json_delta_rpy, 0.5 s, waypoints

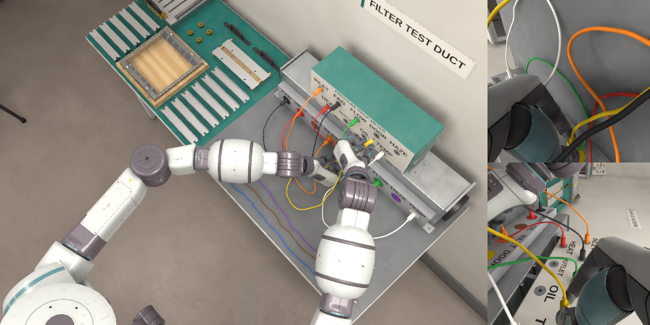R 1094 -95 276, 88 0 -48, 1 100 0, 1, tips 24 43 154, 24 72 156, 8 56 79. L 1078 -19 52, 87 18 -45, 1 92 39, 1, tips 20 -43 153, 25 -72 155, 9 -56 78. Base. Camera 546 -370 1479, 18 37 -91, 75 -65 -12

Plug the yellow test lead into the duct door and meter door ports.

{"right": {"position": {"x": 12.4, "y": 0.6, "z": 1.2}, "rotation": {"roll": 0.0, "pitch": 0.5, "yaw": 3.0}, "grip": 0.00, "thumb": {"thumb_x": 0.0, "thumb_y": 10.0, "thumb_z": -3.0}, "index": {"index_x": 1.7, "index_y": -10.9, "index_z": -3.2}, "middle": {"middle_x": 0.0, "middle_y": 0.0, "middle_z": -0.1}}, "left": {"position": {"x": 8.1, "y": -0.1, "z": -1.4}, "rotation": {"roll": 0.1, "pitch": -1.0, "yaw": 1.0}, "grip": 0.00, "thumb": {"thumb_x": 2.7, "thumb_y": -11.3, "thumb_z": -3.2}, "index": {"index_x": 1.3, "index_y": 11.7, "index_z": -4.2}, "middle": {"middle_x": 0.0, "middle_y": 0.8, "middle_z": 0.6}}, "base": {"forward": 0.1, "left": 0.0, "turn_left": 0.0}}
